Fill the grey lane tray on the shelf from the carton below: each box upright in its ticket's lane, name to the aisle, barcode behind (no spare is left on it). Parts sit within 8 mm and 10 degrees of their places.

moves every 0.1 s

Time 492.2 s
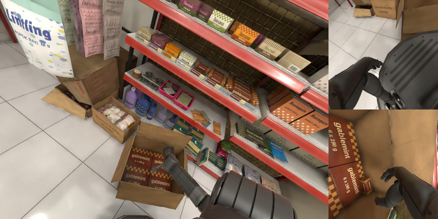C544 R581701329557582508468513594056t515511624i524582625m506582625r490540566l479539559e598620243 L484690193534593484544469415096t515512623i521394624m504394625r487393622l472396602e503603115 E452529

R514544507488493500500
R508531506492495500500
R504518503495497500500
R501508501
hold
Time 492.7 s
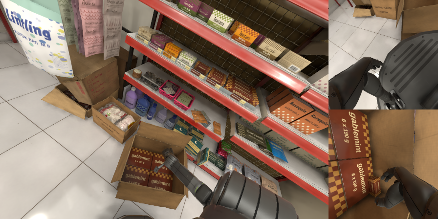C544 R584714331557582503462523590056t515511624i524582625m506583625r490540566l479539559e597621253 L484690193534593484544469415096t515512623i521394624m504394625r487393622l472396602e503603115 E452529

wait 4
R499499501
hold
hold
R500499500
hold
hold
R500502500
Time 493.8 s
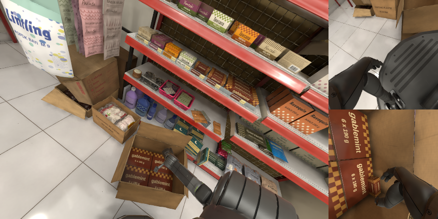C544 R584714331557582503462523590056t515511624i524582625m506583625r490540566l479539559e597621254 L484690193534593484544469415096t515512623i521394624m504394625r487393622l472396602e503603115 E452529

R500507500
R500515499
R500520499
R500521499
R500520499
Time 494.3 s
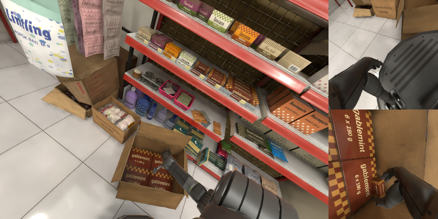C544 R584721331557582503462523590056t515511624i524582625m506583625r490540566l479539559e591624255 L484690193534593484544469415096t515512623i521394624m504394625r487393622l472396602e503603115 E452529

R500520499
R500521500
R500518501
R501514500
R508507498
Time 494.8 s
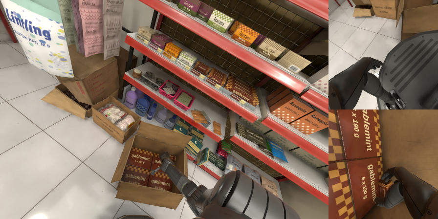C544 R584732331557582503462523590056t515511624i524582625m506583625r490540566l479539559e583627259 L484690193534593484544469415096t515512623i521394624m504394625r487393622l472396602e503603115 E452529

R514502497
R512499492
R506499487500500499500m500498500
R503500483
R504500482m499493500e506498488
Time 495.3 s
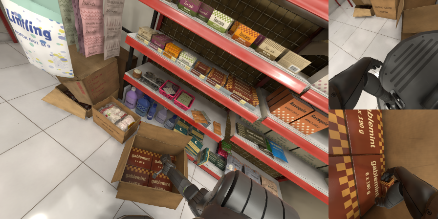C544 R587733327557582504461523589059t515511624i524582625m507587625r490540566l479539559e585627256 L484690193534593484544469415096t515512623i521394624m504394625r487393622l472396602e503603115 E452529

R505500482m498492500
R507500483m498491500
R508500483
R509499484m498493500
R503498488m497495500
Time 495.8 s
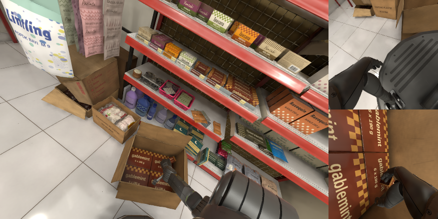C544 R587733319556583504461523589056t515511624i524582625m508581625r490540566l479539559e587626249 L484690193534593484544469415096t515512623i521394624m504394625r487393622l472396602e503603115 E452529

R495497492m498499500
R492492495m500503500
R497485497m501504500
R500481499
R500481501500500501500m501502500
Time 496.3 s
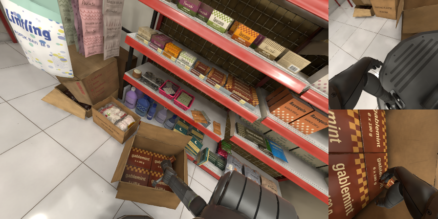C544 R586728316557582503462523590056t515511624i524582625m506581625r490540566l479539559e590624245 L484690193534593484544469415096t515512623i521394624m504394625r487393622l472396602e503603115 E452529

R501483505500499503500
R502486509500497506500
R504487515501495511500
R507487518501494514500
R510485522501494515500
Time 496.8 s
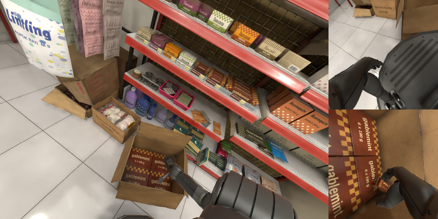C544 R588721322545589507454516587056t515511624i524582625m506582625r490540566l479539559e601617249 L484690193534593484544469415096t515512623i521394624m504394625r487393622l472396602e503603115 E452529

R510485523501495514500
R508490520500498511500
R506496513500499507500
R502499507500500504500
R501499502
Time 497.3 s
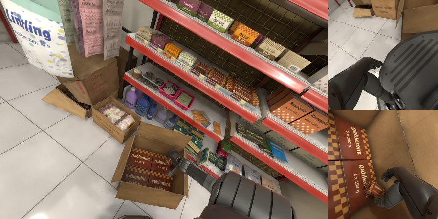C544 R590718330529595509448508585056t515511624i524582625m506582625r490540566l479539559e609610259 L484690193534593484544469415096t515512623i521394624m504394625r487393622l472396602e503603115 E452529

R500499500500500500500
hold
R500500500
R500502500501499499500
R500505500501498498500
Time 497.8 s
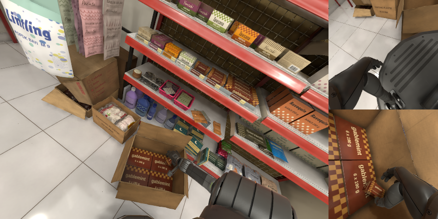C544 R591719330529595510447507584056t515511624i524582625m506582625r490540566l479539559e609611259 L484690193534593484544469415096t515512623i521394624m504394625r487393622l472396602e503603115 E452529

R501510501502496496500
R501514503504494494500
R501515502504494493500
R500515501503494494500
R500516501502496496500
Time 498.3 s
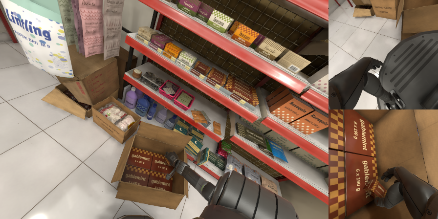C544 R591725332536592517441508580056t515511624i524582625m506582625r490540566l479539559e601618258 L484690193534593484544469415096t515512623i521394624m504394625r487393622l472396602e503603115 E452529

R500518500
R500514500
R500510499
R500506499
R499504500
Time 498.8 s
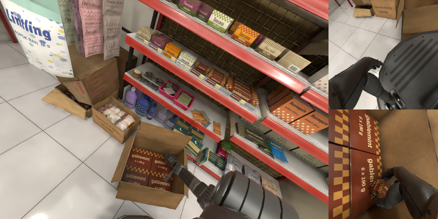C544 R591732331537591518440509579056t515511624i524582625m506582625r490540566l479539559e592623259 L484690193534593484544469415096t515512623i521394624m504394625r487393622l472396602e503603115 E452529

hold
R500499500
hold
Rt500501500i500499500m500499500
Rt500512499i499494500m500495499r500500499l500501499
Rt500503500i500498500m500498500r500500501l500501500
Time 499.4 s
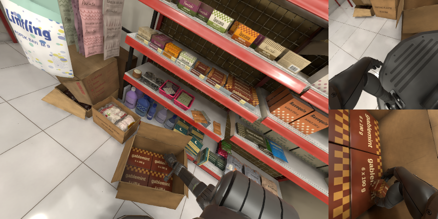C544 R591733331537591518440509579053t515513624i524581625m506581625r490540566l479539559e592623259 L484690193534593484544469415096t515512623i521394624m504394625r487393622l472396602e503603115 E452529

Rt500508500i500496500m500496500r500499500
Rt501519496i499489498m500489498r500500498l500500498
Rt500499500i500499500m500499500r499500500l500500501
Rt500497501i500501501m500499501r500500501
Rt500495501i500500501l500500501
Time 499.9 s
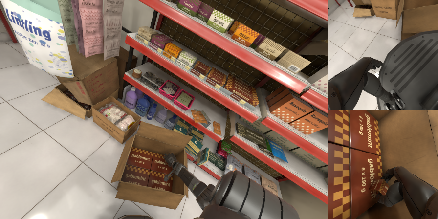C544 R591733331537591518440509579041t515520624i523577625m507576625r490540566l479539559e592623259 L484690193534593484544469415096t515512623i521394624m504394625r487393622l472396602e503603115 E452529

R500499501t501513498i500493499m500494499r500500499
Rt502530492i499485497m499486496r500500497l500500497
Rt499500500i500499500m500497500r500501500l501500500
Rt500511498i499493499m500494499r500501500l501500500
Rt502522494i499487498m500488497r500501498l501500498
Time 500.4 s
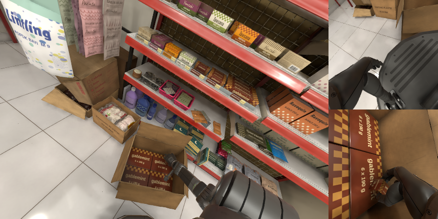C544 R591733332537591518440509579036t515522624i523574625m506573625r490540565l479539559e592623260 L484690193534593484544469415096t515512623i521394624m504394625r487393622l472396602e503603115 E452529

Rt502525493i499487497
Rt504535487i498482496m499483494r500500497
R499500499r500500497l500500498
Rt504538484i498480494m499481492l500500498
Rt505539484r500500497l500501498
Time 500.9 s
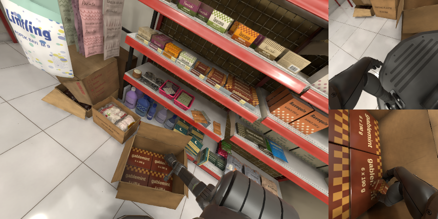C544 R591733332537591519440509579033t515524624i523573625m506572625r490541561l479540555e591623260 L484690193534593484544469415096t515512623i521394624m504394625r487393622l472396602e503603115 E452529

R498498499t505539483i498479494r500501497l500501498
R496497497l500501498
R496492497
R497484498r500501498l500501498
R499481499
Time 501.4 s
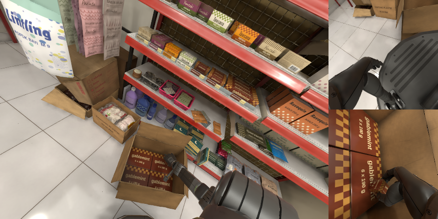C544 R590730331537591518440509579033t515525624i523573625m506572625r490542558l478541552e595621257 L484690193534593484544469415096t515512623i521394624m504394625r487393622l472396602e503603115 E452529

R499483499
R499489500
Rr499501499
hold
hold
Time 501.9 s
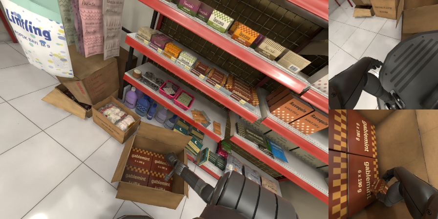C544 R590725331537591518440509579033t515525624i523573625m506572625r490543556l478542551e599619256 L484690193534593484544469415096t515512623i521394624m504394625r487393622l472396602e503603115 E452529

R498493499501502500500
R495485498502503499500
R487473495504506499500
R480462494506509498500
R473451494508512496500e489504456
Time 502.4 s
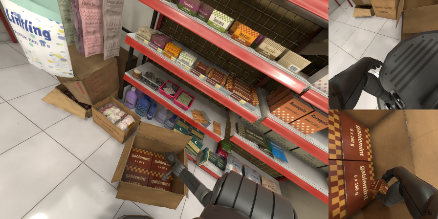C544 R585716329540590520447505584033t515525624i523573625m506572625r489543556l478542551e600618245 L484690193534593484544469415096t515512623i521394624m504394625r487393622l472396602e503603115 E452529

R470444497510514495500e482507459
R470438502511516495500e486504474
R472434506511517495500e491503488
R475432512511516495500e495504504
R478434515510516495500e490509511
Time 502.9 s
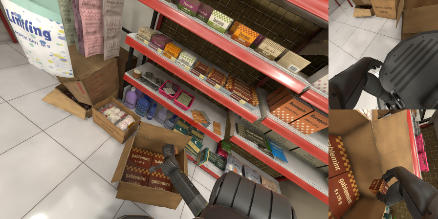C544 R571684331552582523471492595033t516525624i523573625m506572625r489543556l478542551e595620235 L484690193534593484544469415096t515512623i521394624m504394625r487393622l472396602e503603115 E452529

R482432520510516496500e482513517
R486433523509515497500e476516520
R489434526509514497500e474517527
R491434528509513497500e473516534
R493434529508512498500e469514538
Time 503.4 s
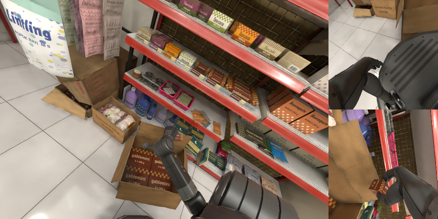C544 R565650342562576521495477597033t516525624i523573625m506572625r489543556l478542551e584627246 L484690193534593484544469415096t515512623i521394624m504394625r487393622l472396602e503603115 E452529

R494434529508511499500e466512543
R495434528508511500500e468507548
R495434528508510500500
R495434527507509500500
R494433526507509500500t503538484i499479494m499481493
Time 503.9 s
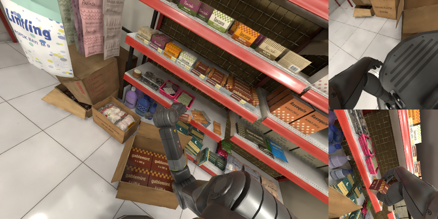C544 R562616357566573519513464592033t516525624i523573625m506572625r489543556l478542551e567629272 L484690193534593484544469415096t515512623i521394624m504394625r487393622l472396602e503603115 E452529

R493433525507509501500e461484556
R492433525507508501500e449480551
R492433525507507502500e447474548
R492432525507507502500e453466548
R493433526506506501500e464458547
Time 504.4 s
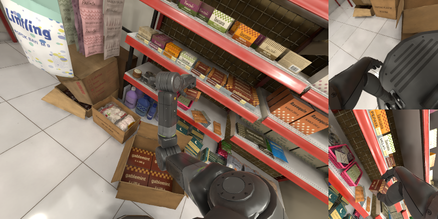C544 R558582370566573517528455585033t515525624i524572625m506572625r489543556l478542551e544617299 L484689193534593484544469415096t515512623i521394624m504394625r487393622l472396602e504603115 E452529

R495435527506505501500e474454545
R500446528505504501500e485457537
R504457528503503501500e493463529
R506472523502501501500
R506485515
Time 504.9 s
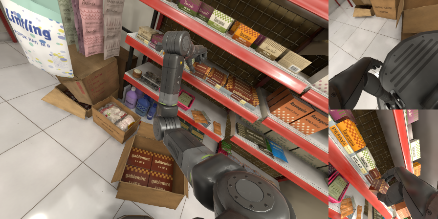C544 R558558383566573517535451580033t515525624i524572625m506572625r489543556l478542551e536597316 L484690193534593484544469415096t515512623i521394624m504394625r487393622l472396602e504603114 E452529

R504494507
hold
hold
hold
hold
Rt505537484i497480494m499481493
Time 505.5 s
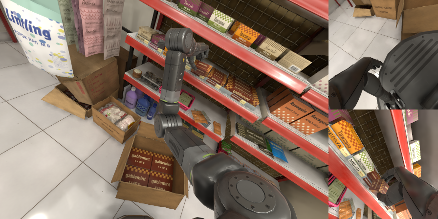C544 R559556386566573518534450580033t515525624i524572625m506572625r489543556l478542551e536595317 L484690192534593484544469415096t515512623i521394624m504394625r487393622l472396602e504603114 E452529

R500498498
hold
R500498498t505538484
hold
hold
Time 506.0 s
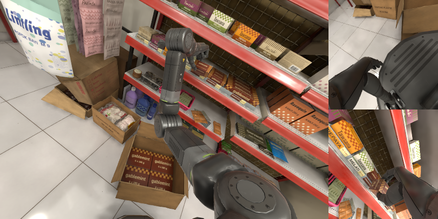C544 R559556386566573518534450580033t515525624i523573625m506572625r489543556l478542551e536596317 L484690192534593484544469415096t515512623i521394624m504394625r487393622l472396602e504603114 E452529

R505500508500499499500
R511501517499498499500
R514501522499498499500
R513499522
R512499521
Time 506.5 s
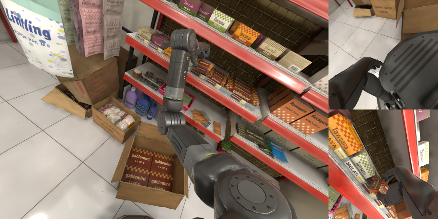C544 R565557396566573518532451581033t515525624i523573625m506572625r489543556l478542551e539593319 L484690192534593484544469415096t515512623i521394624m504394625r487393622l472396602e503603114 E452529

R511499521
R510500518
R509500514500500501500
R506502510496500503500
R503505506491501505500
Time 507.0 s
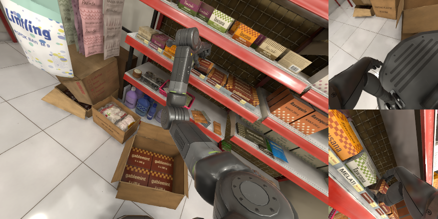C544 R569559404564575515534455583033t516525624i523573625m506572625r489543556l478542551e541588322 L484690192534593484544469415096t515512623i521394624m504394625r487393622l472396602e503603114 E452529

R500505505490501505500
R498502506492501505500
R499502504495500506500
R502503501499500507500
R504504499502500506500
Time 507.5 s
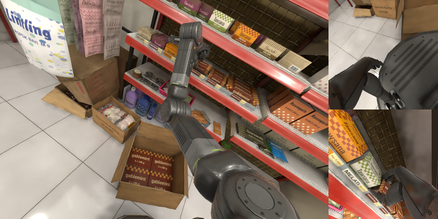C544 R569561406557582506538467586033t516524624i523573625m506572625r489543556l478542551e539581325 L484690192534593484544469415096t515512623i521394624m504394625r487393622l472396602e503603114 E452529

R504504497503500505500t503538484i499479494
R504504497502499504500
R503503497t502530489i499484496m500486495
R502500497501500501500t500511498i499495499m500495499
R501500498t500499500i499500500m500501500
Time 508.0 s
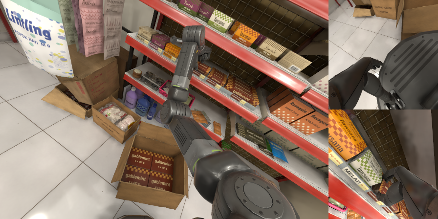C544 R570563405552585508540467586034t516524624i523573625m506572625r489543556l478542551e539584324 L484690193534593484544469415096t515512623i521394624m504394625r487393622l472396602e504603114 E452529

Rt500499500i499501500
Rt500499500i500502500m500502500
hold
Rt500496500i500505500m500504500r500500501
R500499498501500500500t499494500i501506500m500504500r500499502l500500503
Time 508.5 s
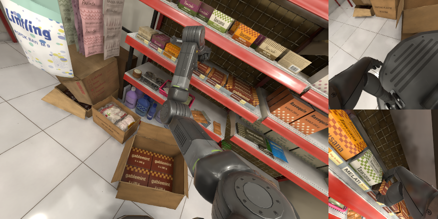C544 R570564405552585509540467585041t516520624i522576625m506576625r490543556l478542551e539584324 L484690193534593484544469415096t515512623i521394624m504394625r487393622l472396602e504603115 E452529

R499498497502500499500t499495500i501507500m500502500r500498506l500499504
R499496497503500498500t499498500i502506500m500499500r500499504l501498506
R499493498505500498500t500498500i501506500m500501500r501497504l501499503
R500491497507500497500i501503500r501498503
R500490497509500496500t500499500i500501500r500499503l500500502
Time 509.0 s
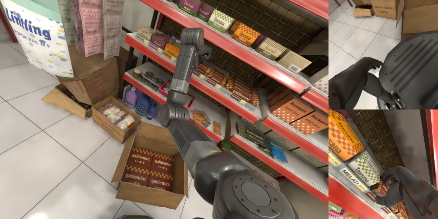C544 R570561404555582516539458582051t515515624i524583625m506578625r491539563l479540556e539587323 L484689192534593484544469415096t515512623i521394624m504394625r487393622l472396602e503603114 E452529

R500492498509500496500r500500502
R499494498507500497500i500498500r500500502
R500495498504500498500i500497500r500500502l500500501
R499497497i500496500r500501501
R497497493r500501501l501499501
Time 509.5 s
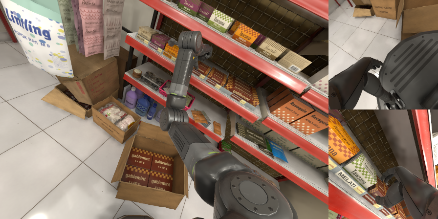C544 R569559404558578523537450578049t515515624i524580625m506579625r490540566l478540559e540590321 L484689192534593484544469415096t515512623i521394624m504394625r487393622l472396602e503603114 E452529

R494497488
R490496482
R487496479
R489496482
R494497487
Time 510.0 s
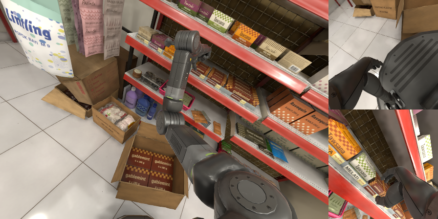C544 R565558396558578523537450578049t515515624i524579625m506579625r490540566l479539559e538593319 L484690192534593484544469415096t515512623i521394624m504394625r487393622l472396602e504603114 E452529

R497497493
hold
R500498499
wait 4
R500497499
hold
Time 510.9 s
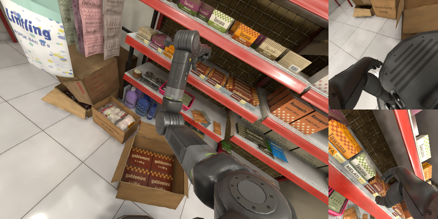C544 R564558395558578523537450578049t515515624i524579625m506579625r490540566l479539559e537594319 L484690192534593484544469415096t515512623i521394624m504394625r487393622l472396602e503603114 E452529

hold
hold
R498499494499499500500
R495501488498496502500
R491507481497492504500
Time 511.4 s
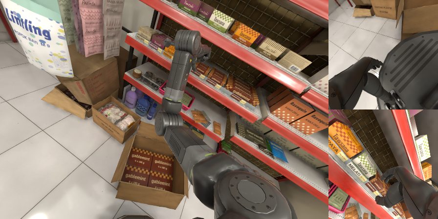C544 R563558393557579523535452580049t515515624i524579625m506579625r490540566l479539559e537595318 L484690192534593484544469415096t515512623i521394624m504394625r487393622l472396602e503603114 E452529

R489514477496488506500t500498500i500502500m500502500
R486526472494483508500
R485536468493480510500
R484545466493478511500e498534469
R484550465492477512500t500498500i500502500m500502500
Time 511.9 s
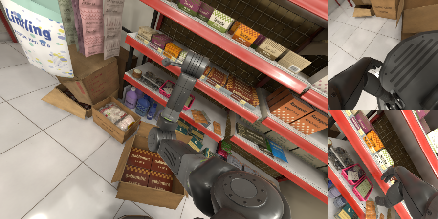C544 R554577377533590529512465593053t515513624i524581625m506581625r490540566l479539559e534608307 L484690193534593484544469415096t515512623i521394624m504394625r487393622l472396602e504603115 E452529

R485553464492477511500
R485553465492478510500
R484554464492478509500e504531456
R484553465492479508500t500498500i500502500m500502500e525531454
R485552465492479507500e547530451
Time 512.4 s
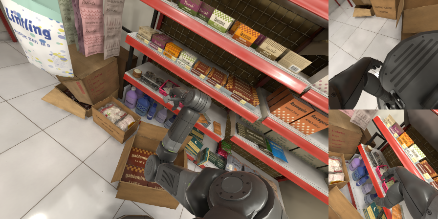C544 R545606359507597524478478595057t515511624i524583625m506583625r490540566l479539559e538625284 L484689193534593484544469415096t515512623i521394624m504394625r487393622l472396602e504603115 E452529

R485550467491480506500t500498500e559523450
R486545471492483505500e558514455
R488538475493485505500e553506462
R491526483496490504500e542501474
R494515489497494503500e530498484
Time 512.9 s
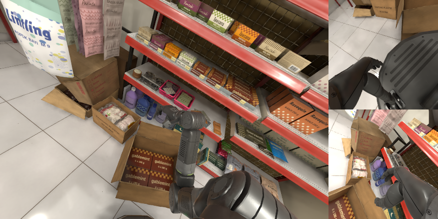C544 R539625346496599514456486589059t515510624i524584625m506584625r490540566l479539559e564632263 L484690193534593484544469415096t515512623i521394624m504394625r487393622l472396602e503603115 E452529

R497507495e517498493
R499502498
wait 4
R500499500
R500499501
hold
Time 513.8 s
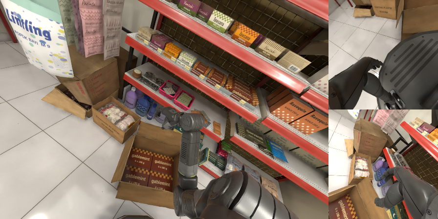C544 R538627345494599512455486588059t515510624i524584625m506584625r490540566l479539559e569631262 L484690193534593484544469415096t515512623i521394624m504394625r487393622l472396602e503603115 E452529

hold
hold
hold
hold
hold
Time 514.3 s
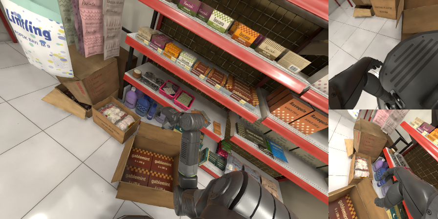C544 R538627345494599512455486588059t515510624i524584625m506584625r490540566l479539559e569631262 L484690193534593484544469415096t515512623i521394624m504394625r487393622l472396602e503603115 E452529

hold
hold
hold
hold
hold
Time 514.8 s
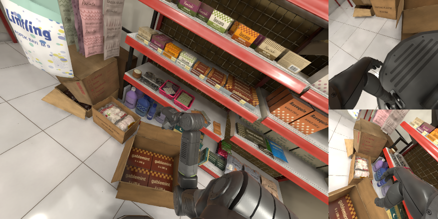C544 R538627345494599512455486588059t515510624i524584625m506584625r490540566l479539559e569631262 L484690193534593484544469415096t515512623i521394624m504394625r487393622l472396602e503603115 E452529

done
